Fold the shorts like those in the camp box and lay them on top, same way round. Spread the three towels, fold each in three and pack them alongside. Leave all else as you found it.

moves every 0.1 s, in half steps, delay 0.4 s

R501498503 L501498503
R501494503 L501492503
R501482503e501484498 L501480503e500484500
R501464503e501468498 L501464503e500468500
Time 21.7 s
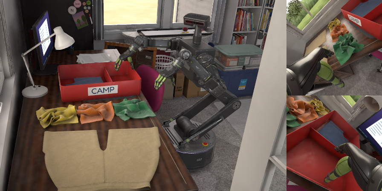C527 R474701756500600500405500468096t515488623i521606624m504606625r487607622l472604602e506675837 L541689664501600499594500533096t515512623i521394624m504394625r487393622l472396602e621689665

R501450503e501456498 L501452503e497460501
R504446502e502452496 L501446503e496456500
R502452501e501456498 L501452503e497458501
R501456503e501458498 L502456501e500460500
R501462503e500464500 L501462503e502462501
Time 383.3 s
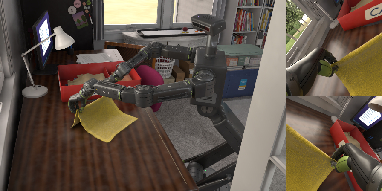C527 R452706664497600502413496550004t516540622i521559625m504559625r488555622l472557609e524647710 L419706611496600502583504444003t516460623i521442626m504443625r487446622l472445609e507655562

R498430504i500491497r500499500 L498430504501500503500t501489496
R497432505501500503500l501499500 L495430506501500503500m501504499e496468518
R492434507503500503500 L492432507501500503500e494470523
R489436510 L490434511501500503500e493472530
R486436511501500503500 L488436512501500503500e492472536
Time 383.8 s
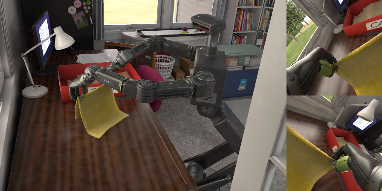C527 R453686664494600503414493550004t516541622i520560625m504560625r488555622l472556609e526637710 L420686611494600504583507445003t516461623i521442626m504443625r487448622l472447609e508647558

R485440513501500503500 L485440513501500503500t501488496e491474542
R488450512 L487450514
R490466511501498503500 L490464511502500501500r500501500
R495480506 L496480505i500510497
hold
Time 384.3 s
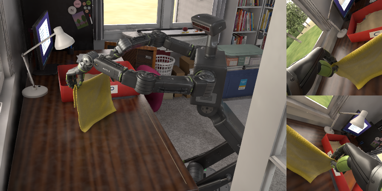C527 R449667666492600505414491550004t516541622i521560626m504560625r488554622l473555609e527627708 L416667613492600505583510445002t516461623i521442626m505444625r487448622l472447609e506637566

L504498502499500502500
Lm500504498l501501500
hold
hold
hold
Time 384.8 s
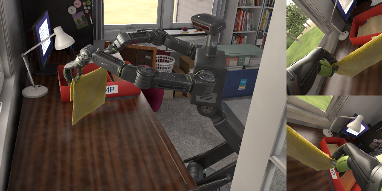C527 R447663667491599505414490549004t516541622i521560626m504560625r488554622l473555609e528626707 L414663614492599506583510445002t516461623i522443626m505444625r487449622l472447609e505635570

hold
L506498501
hold
hold
hold
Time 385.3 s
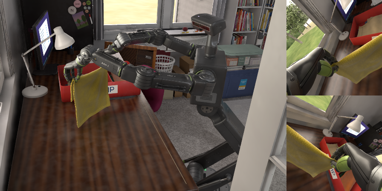C527 R447663667491599505414489549004t516541622i521560626m504560625r488554622l473555609e528626707 L414663615491599506583511445002t517461623i522443626m504444625r487449622l473448609e505635570

hold
hold
hold
L504496502
hold
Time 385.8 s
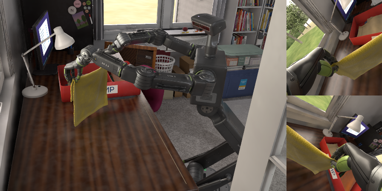C527 R447663667491599505414489549004t516541622i521560626m504560625r488554622l473555609e528626707 L415663614491599506583511445002t517461623i522443626m504444625r487449622l473448609e506635569

hold
hold
hold
hold
hold
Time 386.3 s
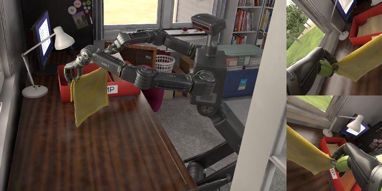C527 R447663667491599505414489549004t516541622i521560626m504560625r488554622l473555609e528626707 L414663615491599506583511445002t517461623i522443626m504444625r487449622l473448609e506635570

hold
hold
hold
hold
hold
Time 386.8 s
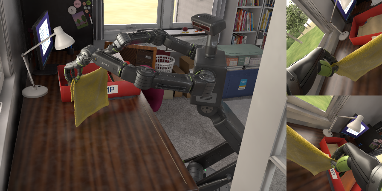C527 R447663667491599505414489549004t516541622i521560626m504560625r488554622l473555609e528626707 L414663615491599506583511445002t517461623i522443626m504444625r487449622l473448609e506635570

hold
hold
hold
hold
hold
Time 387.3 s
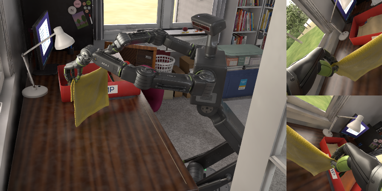C527 R447663667491599505414489549004t516541622i521560626m504560625r488554622l473555609e528626707 L414663615491599506583511445002t517461623i522443626m504444625r487449622l473448609e506635570

R509504500 L510504498
R515512496 L516512494
R522520490499502497500 L523520489499500497500
R529524485 L529524485
R538526480499500497500 L536524479499500497500
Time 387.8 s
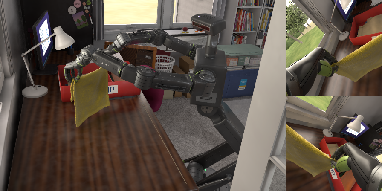C527 R447663667491599505414489549004t516541622i521560626m504560625r488554622l473555609e528626707 L415663615491599506583511445002t516461623i522443626m504444625r487449622l473448609e506635570

R543524478499500497500 L541522477499500497500
R546522477499500497500e501502503 L546524477497500497500
R544524476499500497500 L547526475e523508451
R543528478497500497500 L544528476
R541532479 L539528478499500497500
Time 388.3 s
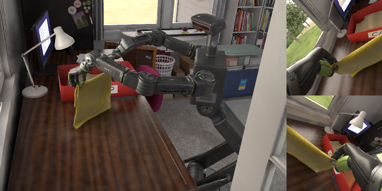C527 R455670662493600505414492550004t516541622i521560626m504560625r488554622l473555609e527628709 L423670609493600505583509445002t517461623i522443626m504444625r487449622l473448609e509639556

R538536480499500497500 L536536479
R535538481499500497500 L536536479497500497500
R537538482497500497500 L536538479
R537538482 L535536481499500497500
R535536481499500497500 L535536481499500497500
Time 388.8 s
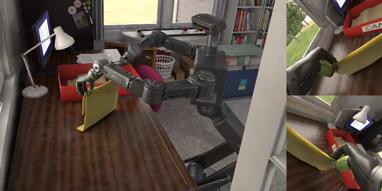C527 R465678656495600503413494550004t516541622i521560626m504560625r488554622l473555609e527629710 L433678603495600504583506445002t516461623i522443626m504444625r487449622l473448609e515642546

R533536482500500496500 L533536482497502497500
R532534484e496512489 L532534484
R532534484499500497500 L532532484499500497500
R531532486497500497500m500495498 L530532483
R528532487 L527532484496500498500
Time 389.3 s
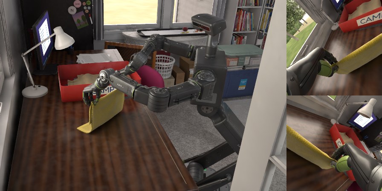C527 R475689650498600502413497550004t516541623i521560626m504560625r488554622l473555609e525636709 L443690597497600502583503444002t517461623i522443626m504444625r487449622l473448609e522647535

R523526489 L523526489
R517518492e498508490 L517518492499500497500e509498491
R510508498498500499500
L504498500
hold
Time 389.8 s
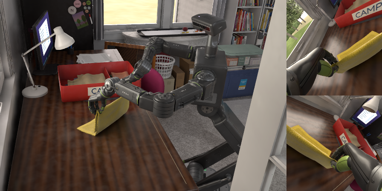C527 R482698646500600501413499550004t516541623i521560626m504559625r488554622l473555609e525639707 L449698593499600500583501444002t517461623i522443626m504444625r487449622l473448609e527649531

hold
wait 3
L500498500
hold
hold
hold
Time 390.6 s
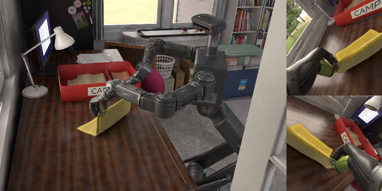C527 R483700645500600500413500550004t516541623i521560626m504559625r488554622l473555609e524640706 L451700592500600500583500444002t517461623i522443626m504444625r487449622l473448609e528649529

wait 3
R498502504 L498500504
R493508506499500497500 L493504506498500499500
R484514510 L485512508
R478518514497500497500 L478518514497500497500
R475522517497500497500 L475522517495500496500
R471524520497500497500 L471524520495500496500
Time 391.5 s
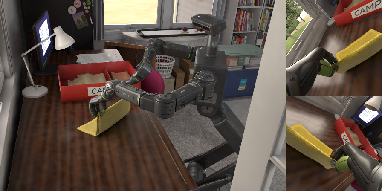C527 R483700645500600500413500550004t516541623i521560626m504559625r488554622l473555609e524640706 L450700592500600500583500444002t517461623i522443626m504444625r487449622l473448609e528649530

R470526521497500497500 L470526521497500497500
R469526523497500497500 L469526523497500497500
R472526522498500495500 L470526521497500497500
R472526522496500494500 L472526522495500496500
R471526520495500496500 L473524520495500496500
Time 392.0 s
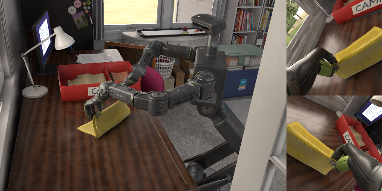C527 R475707650505600498413505550004t516541623i521560626m504559625r488554622l473555609e524646708 L442708597505600497583495444002t517461623i522443626m504444625r487449622l473448609e519651539

R473526520495500496500 L473524520495500496500
R474526519495500496500e498516495 L474526519495500496500
R474526519496500494500e498514490 L476526519495500496500
R475524517498500495500 L476526518495500496500
R476524518497500497500 L475524517497500497500
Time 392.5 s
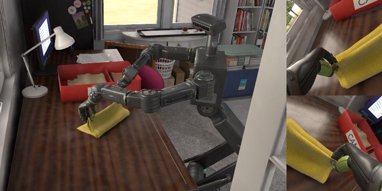C527 R466715655510599495414511549004t516541623i521559625m504559625r488554622l473555609e524651710 L434715602510599494582489445002t517461623i522443626m504444625r487449622l473448609e512655550

R478528519495500496500 L476526518495500496500
R477524516495500496500 L476524518495500496500
R483518514497500497500 L483518514497500497500
R489512510497500497500 L490512508497500497500
R496506505 L497504505
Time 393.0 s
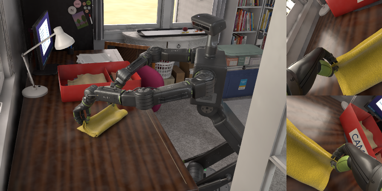C527 R459723659516598491415518549004t516540623i521559625m504559625r488554622l473555609e524656708 L427723606515598490582482445002t516461623i522443626m504444625r487449622l473448609e506659565

hold
hold
hold
hold
hold
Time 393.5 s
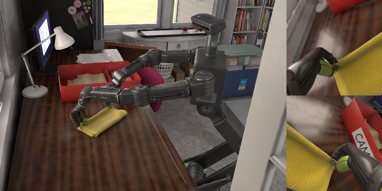C527 R456727661519598490415521548004t516540623i521559625m504559625r488554622l473555609e524658706 L423727608517598488581479445002t516461623i522443626m504444625r487449622l473448609e504662575

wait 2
Rt500508497i499492498m500496499r500501500l499501500 Lt500489496i499508497m500502499r500499500l499498500
Rt500500499i500498499m500501500r499506500l499506500 Lt499498499i499501499m500497500r500493500l499492500
Rt499490501i500505500m500506500r500511500l500508500 Lt499508501i499493500m500491501r500489500l499488500
Rt499487501i500508500m500508500r500508499l500512500 Lt499512501i499490500m500490501r500485500l500486500
Rt499487502i500508500r500508500l500508500 Lt499513501i500490499m500492500
Rt500493501i500504500l500506500 Lt499507501i500495500l501494500
Rt500498500 Lt500502500
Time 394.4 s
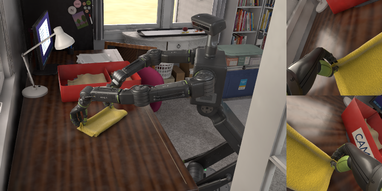C527 R456727661518598490415521548006t516539623i521559625m504560625r487557622l472558609e524658706 L423727608517598488581479445004t516462623i521442626m504442625r487446622l472443609e504661575

hold
R501496503501500503500t500493500i500507500m501507500r500508500l500508500 L505496503t500507500i500493500m500493500r500492500l500492500
L505496503501500503500t500507500
R502494501503500503500t500489500i500511500m500511500r500511500l500511500 L504494502504500506500t500510500i500490500m500490500r500490500l500490500
R504492502504500506500r500507500 L502492501506500507500t500507500i500493500m500493500r500493500l500493500
R504486502505500509500t500493500i500507500m500507500r500507500l500507500 L502486501506500507500t500508500i500493500m500492500r500493500l500493500
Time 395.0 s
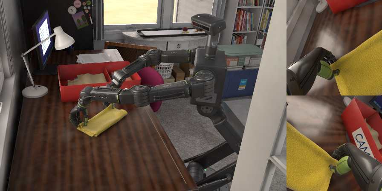C527 R456727661518598490415521549026t515526624i521567625m503567625r487567622l472569609e524658706 L423727608517598488581479445026t515474625i521433626m504433625r487433622l473431609e504661575

R503480503506500511500m500504500 L502478501507498510500t500505500
R504470502508500512500t500497500 L505468503508500512500
R504458500508500512500 L507456499508500512500e507480461
R511460494506500511500 L513458495508500510500e514478456
R524470487505500509500 L525468489507500510500
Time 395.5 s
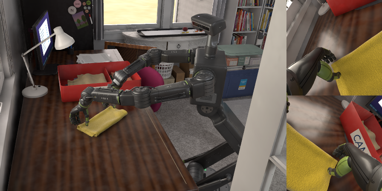C527 R456725662514599493414515549049t515515624i521579625m504579625r487579622l472582610e524657707 L423726608513599491582485445049t515485625i521421626m504421625r487420622l472418610e505661570

R538478476505498509500e498480499 L542478482505502509500
R552474465508498512500 L557474473508504510500
R561470458508498515500 L568470468509504513500
R563468454508496515500 L571468467509502513500
R555474462508496512500 L564472472510502511500
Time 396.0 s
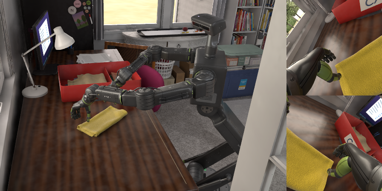C527 R458717660503600498413503550054t515512624i521581625m504582625r487582622l472584610e524652709 L425717608503600498583497444055t515488625i521418626m504418625r487418622l472416610e509657557

R543480474505498509500 L549478481507504508500
R527488484502500505500 L531486490505502504500
R511494494
L504498502500500500500
L502498501
